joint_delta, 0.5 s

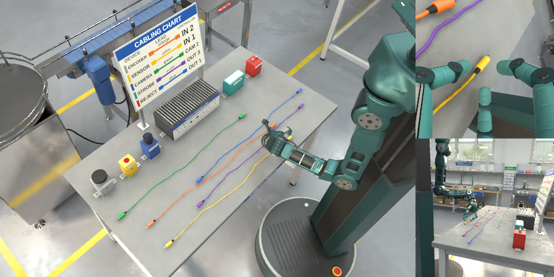R joints 44 -12 106 -37 -69 157, 128 -290 39, -70 -38 -60, -68 62 40, 39, tips 0 -29 152, 23 13 152, -25 14 152. Torso joints 751. Base. Camera 686 490 1311, -14 -56 -82, -97 25 0

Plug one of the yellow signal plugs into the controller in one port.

R475505516495467508503t500499500i502501500m499501500 B500500500
